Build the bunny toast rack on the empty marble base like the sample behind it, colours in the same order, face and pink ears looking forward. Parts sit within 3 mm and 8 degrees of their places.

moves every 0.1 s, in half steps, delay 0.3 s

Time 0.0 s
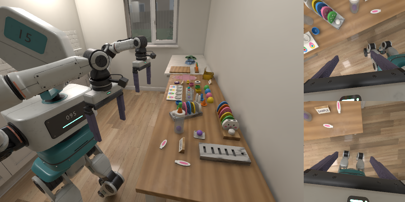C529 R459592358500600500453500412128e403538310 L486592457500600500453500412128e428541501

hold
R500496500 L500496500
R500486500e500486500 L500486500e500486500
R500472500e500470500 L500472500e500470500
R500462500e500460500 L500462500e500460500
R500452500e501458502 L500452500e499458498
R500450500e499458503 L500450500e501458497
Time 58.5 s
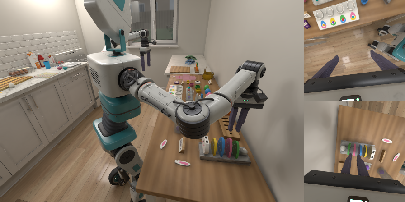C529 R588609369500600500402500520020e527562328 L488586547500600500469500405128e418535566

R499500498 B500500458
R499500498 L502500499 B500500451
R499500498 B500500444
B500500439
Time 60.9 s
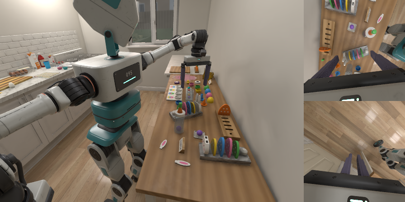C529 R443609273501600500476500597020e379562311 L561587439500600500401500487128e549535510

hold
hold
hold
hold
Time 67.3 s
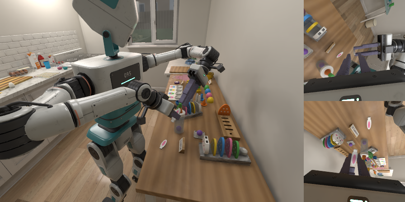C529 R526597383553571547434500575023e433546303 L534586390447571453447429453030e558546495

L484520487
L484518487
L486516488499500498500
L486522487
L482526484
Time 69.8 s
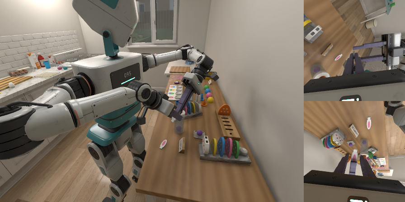C529 R526597383553571547434500575044e433546303 L528594385448571452447430453007e559547492

R472524497481494512500 L549502492503524466500
R480552509473490518500e547472515 L555518481505534456500
R484564513472488521500e567470524 L557524476507538456500
R485566515472488521500 L554524475510538457500
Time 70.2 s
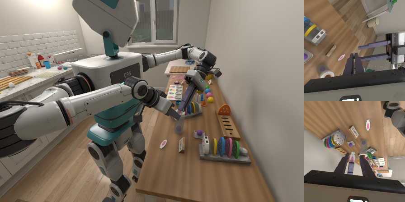C529 R522595380550574544432502574044e431544303 L534591385453577457435437458007e559544487

R485566515473488523500 L552526474511538459500
R486566517473488523500 L551528472514540461500e483478418
R486568519474488522500 L551530472517542462500
R486570517474488522500 L552532474517542464500
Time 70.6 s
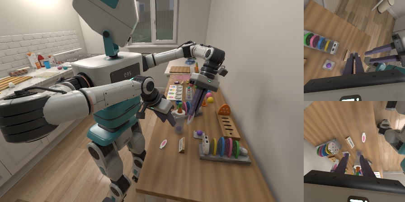C529 R518609383534589530425506566044e447539309 L547596380471592474409465478007e558539470

R486570517475486524500 L550538474519542468500
R487572516477486523500 L539544479516534476500
R487578514479488522500e572524563 L521548489507518486500
R490574513484490518500e558528554 L507538497502506495500
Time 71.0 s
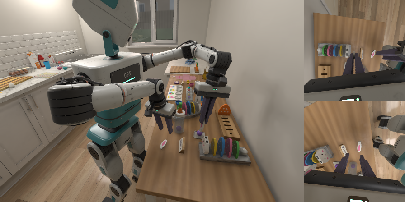C529 R515625387515598513418505557044e465539320 L558603374491599493401492507007e553538451

R495562509e531530528 L502516499
R498542501 L499504498
R499518498
hold
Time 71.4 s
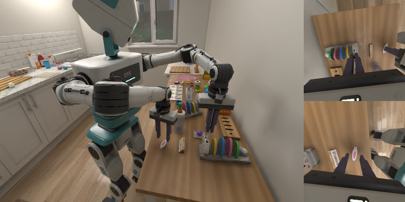C529 R512643391499600500413499550044e478546331 L563612372500600500402500519007e552541446

hold
hold
R500510500 L500512500
R500520500 L500524500
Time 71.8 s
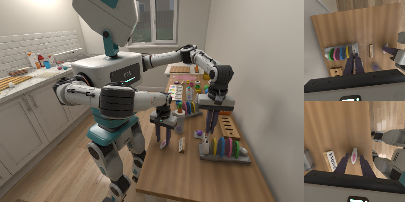C529 R512645390500600500413500550044e478547331 L562612372500600500402500519007e552541446

R500522500 L500528500
R503516501 L500522500
R500510500 L500512500
L500504500
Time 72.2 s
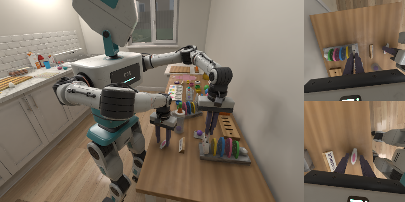C529 R512648390500600500413500550044e478549331 L562616372500600500402500519007e552543446

hold
R500498500499500498460
R500500500500500500460
R500500500500500500460
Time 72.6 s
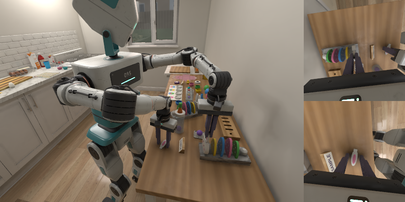C529 R512650390500600500413500550044e478550331 L562618372500600500402500519007e552544446

hold
hold
R500500500500500500471
hold
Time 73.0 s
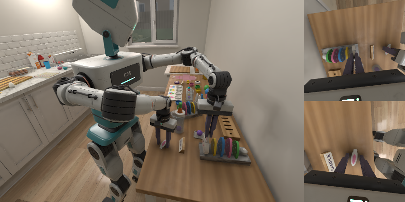C529 R512650390500600500413500550029e478550331 L562618372500600500402500519007e552544446

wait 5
L500500500499500498517
hold
hold
hold
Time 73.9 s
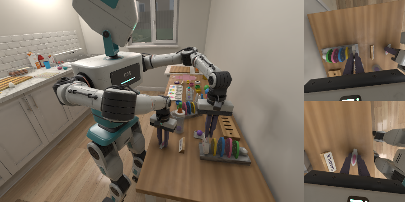C529 R512650390500600500413500550023e478550331 L562618372500600499402500519007e552544446

hold
hold
R502488499 L500486500e496486495
R504468498503502497500 L500462500
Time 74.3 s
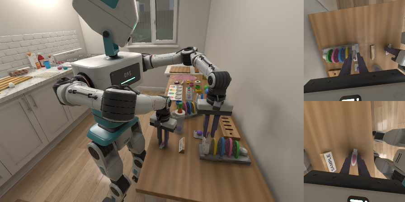C529 R512650390500600500413500550023e478550331 L562618372500600499402501519024e552544446

R507448497509506492500 L491442504496492506500
R513436495515508485500 L476432515489478515500
R518432492520510481500 L463436525484466524500
R520432491522512480500 L453448528483460531500e523492579
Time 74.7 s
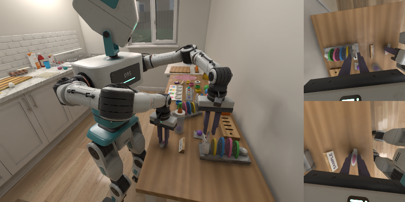C529 R513643390504600503414502552023e475546328 L562610372499600498401499517024e552540448

R518434490522512480500 L452460529483458536506e521498585
R519436490522512480500 L452466529484456539500
R520438491524512479500e436494462 L451468532487458540500
R520438491524512481500 L451468532488460544500
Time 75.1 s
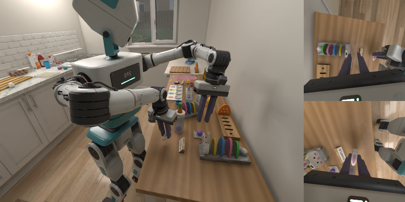C529 R518626387522595520421506560023e462542317 L551597379478595479404474485024e557537465

R518438490524510481500 L452468531491460545500
R519438490524510481500 L454466530494464546500
R519436490525510483500 L459470526496470543500
R518438490525510483500 L468478522499478533500e494510548
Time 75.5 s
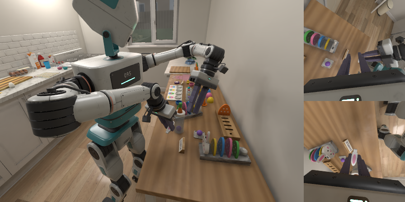C529 R521613386537587533426506567023e447542309 L541591385460584463423447464030e559542484

R516446491522508486500 L479486513500486522500e495504530
R512458493517506488500
R508476494510504493500
R502492499 L500502500
